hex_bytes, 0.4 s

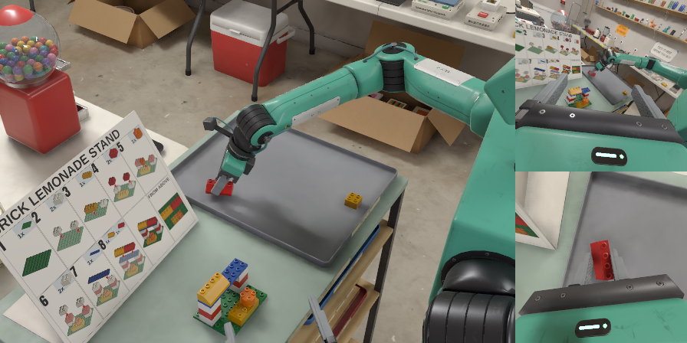R -88 989 1107, -44 90 5, 15 1 99, 31. L 25 701 506, -21 7 98, 95 -21 22, 110. Camera 1029, 0 65 76, 100 -1 0

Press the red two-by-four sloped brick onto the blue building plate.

6F35D055792C7FF576CFA800800800800800800000
